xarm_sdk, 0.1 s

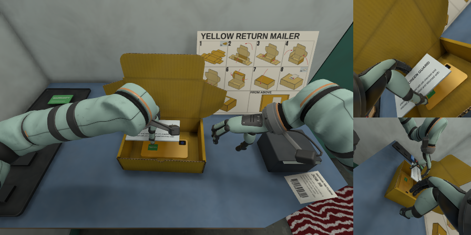R 427 -130 929, 4 13 -99, 34 93 14, 45, tips 12 11 104, 17 68 106, 4 68 105. L 490 64 908, 0 1 -100, -100 5 0, 71, tips 13 2 105, 18 -82 105, 3 -82 105. Base. Head 0 35. Camera 196 0 1284, 67 0 -74, 0 -100 0
right.set_servo_cartesian([427.0, -130.5, 928.8, 172.0, -0.3, 159.9])
right.set_gripper_position(476)
right.move_thumb(12.3, 10.6, 104.5)
right.move_index(17.2, 68.2, 105.5)
right.move_middle(3.8, 68.4, 105.0)
left.set_servo_cartesian([490.5, 64.4, 907.6, 179.9, 0.5, -92.7])
left.set_gripper_position(750)
left.move_thumb(12.6, 1.9, 104.6)
left.move_index(17.9, -81.6, 105.3)
left.move_middle(3.2, -82.1, 105.3)
base.move(0.0, 0.0, 0.0)
head.move(0.1, 35.1)

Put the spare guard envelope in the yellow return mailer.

right.set_servo_cartesian([426.9, -131.2, 928.7, 171.9, -0.3, 159.9])
right.set_gripper_position(470)
right.move_thumb(12.4, 11.5, 104.6)
right.move_index(17.2, 68.6, 105.2)
right.move_middle(3.9, 68.4, 105.0)
left.set_servo_cartesian([489.7, 38.1, 882.1, 180.3, 0.1, -93.1])
left.set_gripper_position(592)
left.move_thumb(13.5, -13.5, 105.4)
left.move_index(17.6, -71.9, 106.4)
left.move_middle(3.2, -76.3, 105.4)
base.move(0.1, 0.0, 0.0)
